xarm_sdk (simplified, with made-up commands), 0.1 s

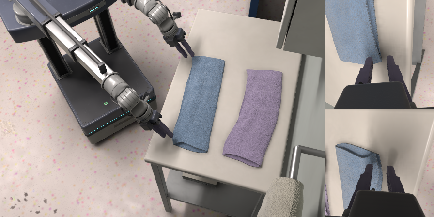R 842 40 844, 36 32 -87, -66 -58 -49, 24. L 570 312 843, 35 31 -88, -66 -58 -47, 24. Camera 1419 -190 2105, -47 19 -86, 51 86 -9
right.set_servo_cartesian([842.3, 39.6, 844.2, -150.9, 0.1, -48.6])
right.set_gripper_position(258)
left.set_servo_cartesian([569.8, 312.0, 842.6, -151.7, 0.0, -48.4])
left.set_gripper_position(253)

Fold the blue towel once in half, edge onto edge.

right.set_servo_cartesian([819.6, 21.8, 851.7, -147.7, 0.2, -48.6])
right.set_gripper_position(256)
left.set_servo_cartesian([557.1, 302.2, 844.4, -151.2, 0.1, -48.4])
